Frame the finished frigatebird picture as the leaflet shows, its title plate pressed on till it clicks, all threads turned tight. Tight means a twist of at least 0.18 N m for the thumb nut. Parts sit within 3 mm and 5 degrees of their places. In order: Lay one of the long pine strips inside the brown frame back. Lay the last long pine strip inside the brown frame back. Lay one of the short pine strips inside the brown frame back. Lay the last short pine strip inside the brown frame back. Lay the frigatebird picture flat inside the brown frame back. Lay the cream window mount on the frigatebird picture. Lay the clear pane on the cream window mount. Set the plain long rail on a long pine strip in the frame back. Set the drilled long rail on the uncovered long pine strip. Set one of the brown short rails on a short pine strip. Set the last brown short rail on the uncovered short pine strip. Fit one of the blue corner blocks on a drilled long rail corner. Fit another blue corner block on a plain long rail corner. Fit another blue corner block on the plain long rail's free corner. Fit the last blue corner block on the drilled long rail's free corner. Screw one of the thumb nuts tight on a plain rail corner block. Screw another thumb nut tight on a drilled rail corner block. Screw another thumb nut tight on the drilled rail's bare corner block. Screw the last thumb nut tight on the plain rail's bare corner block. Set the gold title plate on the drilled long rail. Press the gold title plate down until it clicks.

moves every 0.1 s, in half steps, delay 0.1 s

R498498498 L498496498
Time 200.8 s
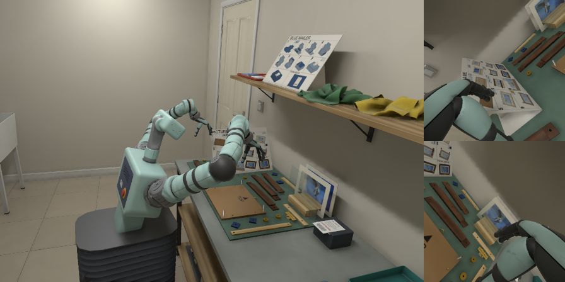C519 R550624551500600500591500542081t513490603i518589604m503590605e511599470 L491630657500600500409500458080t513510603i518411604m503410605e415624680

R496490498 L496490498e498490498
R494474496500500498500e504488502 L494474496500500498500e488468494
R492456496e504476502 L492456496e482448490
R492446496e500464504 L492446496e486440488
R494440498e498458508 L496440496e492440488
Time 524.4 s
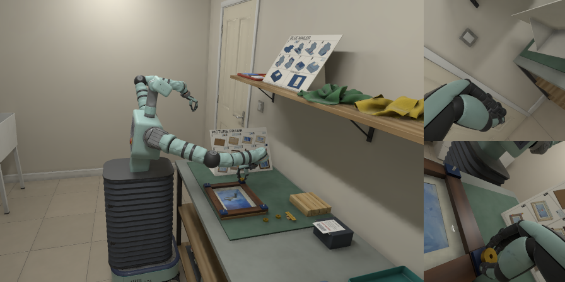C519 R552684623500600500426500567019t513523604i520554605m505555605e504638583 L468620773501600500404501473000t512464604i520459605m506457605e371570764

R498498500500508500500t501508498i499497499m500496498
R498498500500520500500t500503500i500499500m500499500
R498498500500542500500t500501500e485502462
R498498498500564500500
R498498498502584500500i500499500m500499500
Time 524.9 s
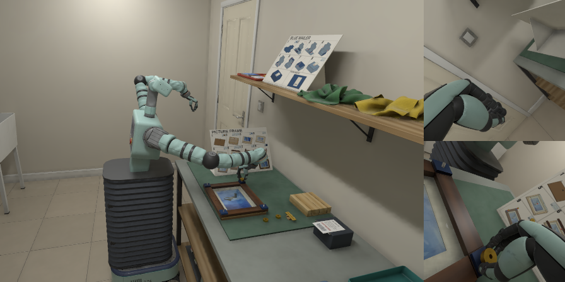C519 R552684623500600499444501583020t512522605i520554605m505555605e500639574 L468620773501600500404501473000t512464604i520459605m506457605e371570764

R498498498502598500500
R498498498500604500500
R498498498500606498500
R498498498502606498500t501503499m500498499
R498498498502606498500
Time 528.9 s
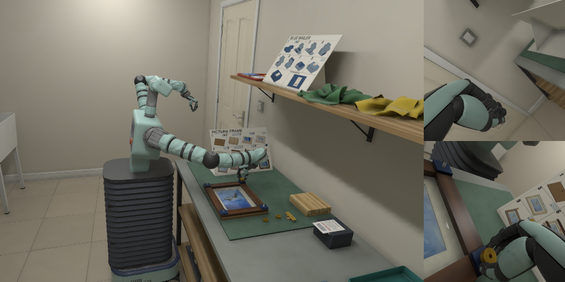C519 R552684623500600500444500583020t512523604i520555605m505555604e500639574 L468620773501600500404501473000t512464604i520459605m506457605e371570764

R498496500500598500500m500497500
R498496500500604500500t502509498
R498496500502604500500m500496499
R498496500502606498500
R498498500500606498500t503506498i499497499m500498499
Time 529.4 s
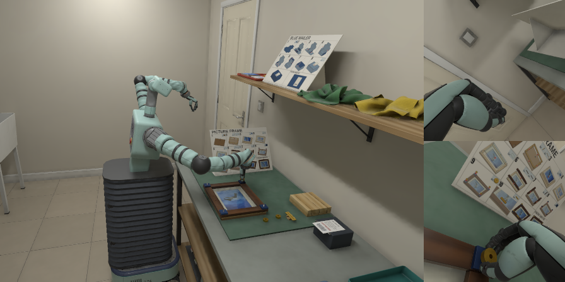C519 R552684623500600499533501594019t512523604i520554605m505555605e488633554 L468620773501600500404501473000t512464604i520459605m506457605e371570764

R498498500500604500500t502505499
R498498500502604500500
R498496500502604498500t502507499i499496499m500496499
R500496498500606498500t502508498m500495498
R500496498498606500500i499495499
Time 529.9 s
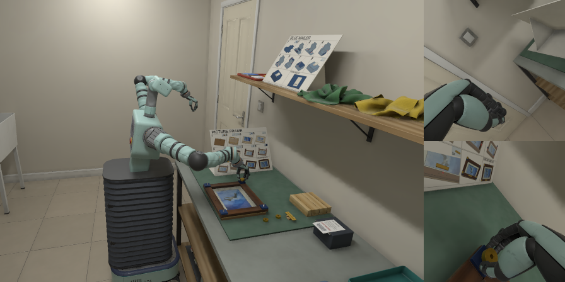C519 R551684623499600501597500525018t513524604i520555605m505557605e490630555 L468620773501600500404501473000t512464604i520459605m506457605e371570764

R500496498498604500500t501507498
R500496498498600498500
R498496498498588500500
R498496498498560500500t500506499i499496499m500496499
R498496498498534500500t500505499
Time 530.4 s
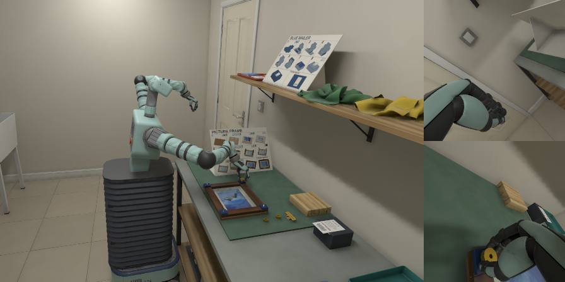C519 R552684623500600501580501440018t514524604i520554605m505556604e499633570 L468620773501600500404501473000t512464604i520459605m506457605e371570764

Ri500497499m500497499
R496496498500504500500
hold
hold
R498496498500492500500t499504499
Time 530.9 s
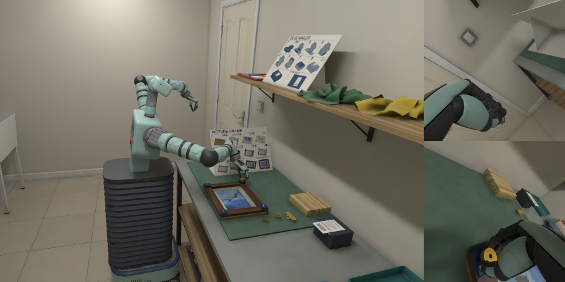C519 R552684623500600500574500432019t514524605i521554605m506556605e500632572 L468620773501600500404501473000t512464604i520459605m506457605e371570764

R498496498500480500500t500501500i500499500m500499500
R496496498500458500500t500499500i500501500m500501500
R496496498500436500500t500499500i500502500m500502500
R498498498500414500500t499498500i500502500m500502500
R498498500500400500500t499498500i500502500m500503500
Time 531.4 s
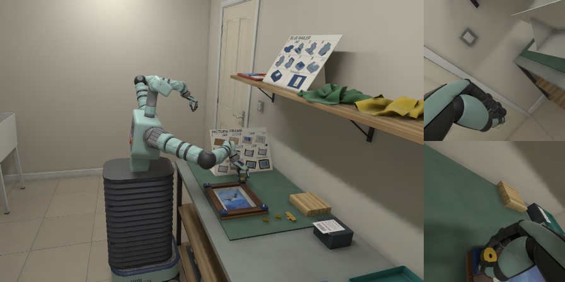C519 R551684623499600500594501465022t515522605i521557605m506557605e494633562 L468620773501600500404501473000t512464604i520459605m506457605e371570764

R498496500502394500500m500502500
R498496500502394500500m500501500
R500496498502394498500t500499500i500501500m500499500
R500496498502394498500t499499500i499501500
R502496500502396500500
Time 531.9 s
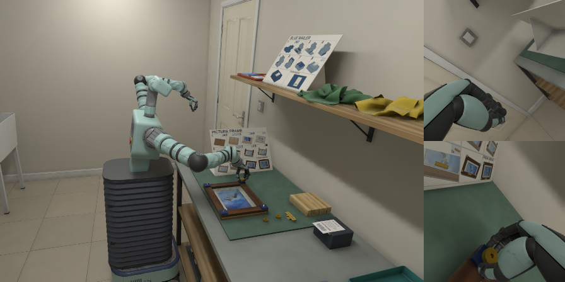C519 R551684623499600499581501559026t514520605i521558606m506559605e487630552 L468620773501600500404501473000t512464604i520459605m506457605e371570764

R500496500502396500500
R500496500502394500500m500501501
R498496500502394500500
R498496502502394500500m500501500
R498496502500396500500
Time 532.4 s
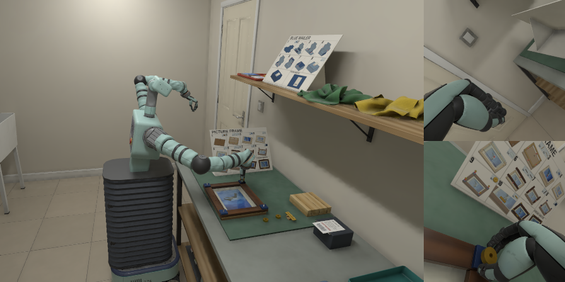C519 R552684622500600500495500600027t513520605i520559606m506559606e495638564 L468620773501600500404501473000t512464604i520459605m506457605e371570764

R496496502500402500500t499500500
R496496502498412498500t499504500i500497500m500497500
R498496500498440498500i500498500m500499500
R498496498496468500500t500507498i500496499m500497499
R496496498496494500500t501510498i500496499m499496499
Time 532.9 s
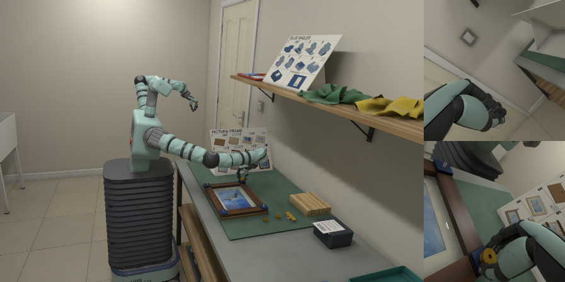C519 R552684623500600501429499570023t513522605i520557606m506558605e504637582 L468620773501600500404501473000t512464604i520459605m506457605e371570764

R498496500498514500500
R498496500500540500500i499496499
R496496500500564500500t501509498m500496499e473502436
R496496500500586500500t501510497i499495499
R498496500500600500500
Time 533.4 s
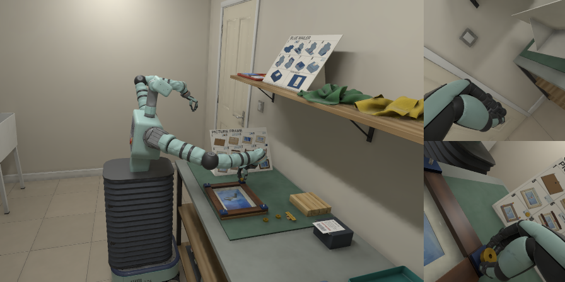C519 R552684623500600500457500590019t513523605i520555605m505556605e498638569 L468620773501600500404501473000t512464604i520459605m506457605e371570764

R498496500500604498500
R498496500500604498500
R498496500502606498500
R498496500502606498500
R496496500502604500500
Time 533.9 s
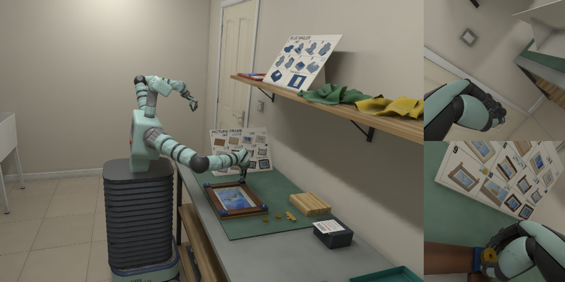C519 R552684623500600499552501586019t513524604i520555605m505556605e487630553 L468620773501600500404501473000t512464604i520459605m506457605e371570764

R496496500502602500500
R498496500500604500500
R500496500500606500500
R500496500500606498500
R498496500498606498500
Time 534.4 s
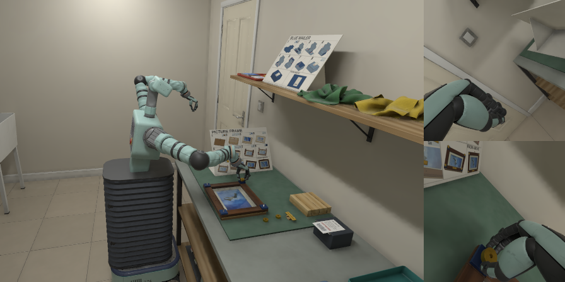C519 R551684623499600501600501505019t512524604i520555605m505556605e492630558 L468620773501600500404501473000t512464604i520459605m506457605e371570764

R500496500498600500500
R500496500498588500500
R498494498496560500500
R498494498496532500500t502507499i499496499
R498494498498506502500t500502500i500499500m500499500
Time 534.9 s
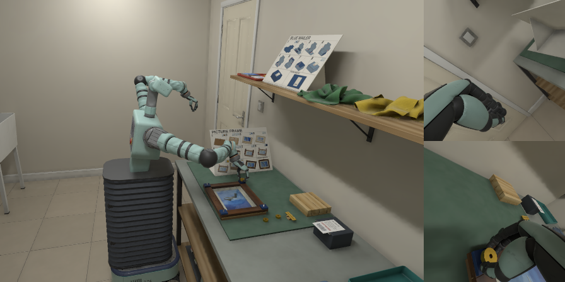C519 R552684623501600501577500436019t512524604i520555605m505556605e500632571 L468620773501600500404501473000t512464604i520459605m506457605e371570764

R498494498500486502500t500499500i500501500m500501500
R498496498500460500500i500501500m500502500
R498496498500436500500t500498500i500502500m500502500
R498498498500414500500i500502500m500502500
R498498498500400500500m500501500e459488441
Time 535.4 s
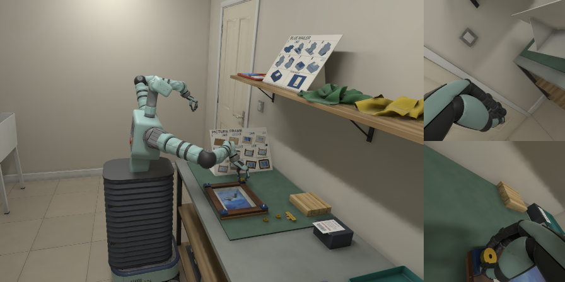C519 R551684623500600500594500465023t512522604i520557605m505558605e495632562 L468620773501600500404501473000t512464604i520459605m506457605e371570764

R498498498500396500500
R498498498502394500500t500499500i500501500
R498498498502394500500
R500496500502394500500t500499500
R502494500502394500500
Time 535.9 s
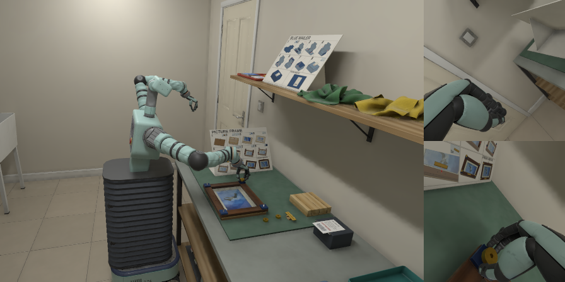C519 R551684623499600499581501558025t512521605i520559605m505559605e487628552 L468620773501600500404501473000t512464604i520459605m506457605e371570764

R502494500502396498500
R500496498502396498500
R498498500502394500500
R498496502500394500500
R498496502500394500500
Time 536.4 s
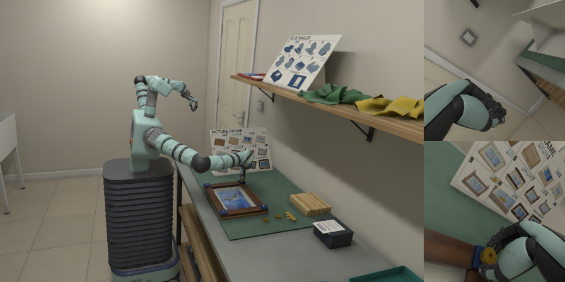C519 R552684623500600500496500600026t512520605i520559605m505559605e495637564 L468620773501600500404501473000t512464604i520459605m506457605e371570764

R496496502500400500500
R496496502498412500500t500503500i500497500m500498500
R496496500498440498500i500498500m500499500
R498496498498468498500t501507498i499497499m500497499
R498496498496486500500t501510498i499496499m500496499
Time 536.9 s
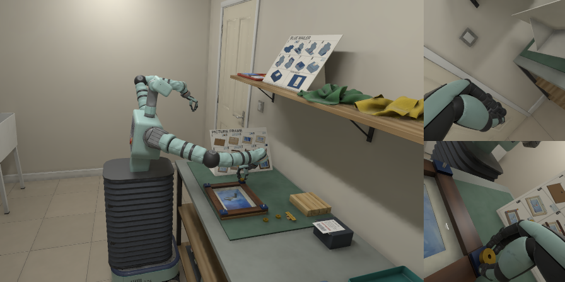C519 R552684623500600502429499570023t512521605i520557605m505558605e504637581 L468620773501600500404501473000t512464604i520459605m506457605e371570764

hold
Ri500496499
Rt501509498i500496499m500497499
hold
R496496500500508500500
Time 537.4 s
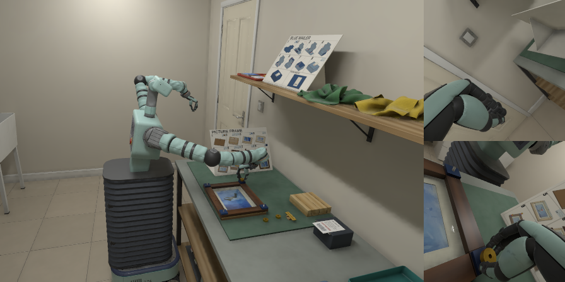C519 R552684623500600500426500568019t513524604i520556605m505555604e504636583 L468620773501600500404501473000t512464604i520459605m506457605e371570764

R496496500500518500500
R496496500500540500500
R496496500500564500500t501508498m500499500
R496496498500586498500t501509498m500499500
R496496498502600498500t502509498m500498500e451492411
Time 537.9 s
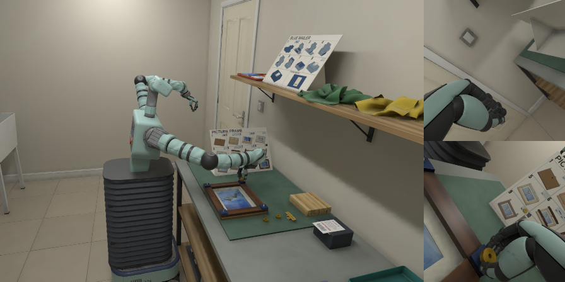C519 R552684623500600499465501594019t511524604i520555605m505555605e498638569 L468620773501600500404501473000t512464604i520459605m506457605e371570764

R496496500502604500500i499496499m500497499
R498496500502606500500t503509498i499495499
R498496500502606498500
R496496500500606498500t504509498
R496498502500604500500
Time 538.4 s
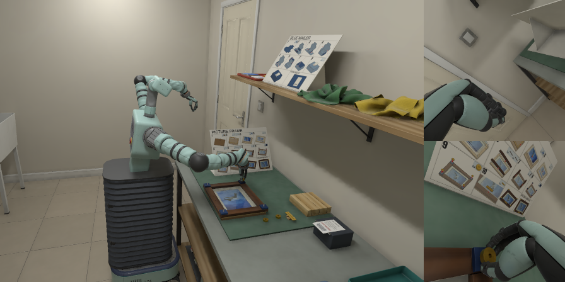C519 R552684622500600499560501580018t511525604i520556605m505555605e487629553 L468620773501600500404501473000t512464604i520459605m506457605e371570764

R496498502502604500500
R498496502502606498500
R498496502500606498500
R498496502500606498500
R500496502498604498500
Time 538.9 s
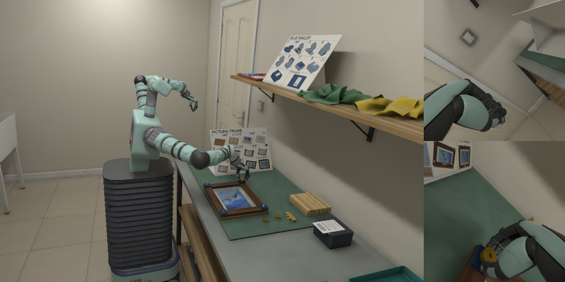C519 R551684623500600501600501494018t512524604i520556605m505555604e492629558 L468620773501600500404501473000t512464604i520459605m506457605e371570764

R500496500498598500500
R500496500498586500500t504508498i499496499
R500496500496560500500t504507498m500498499
R500496500496532500500t503505499i499497500m500499500
R498496500498508500500t501502500i500499500
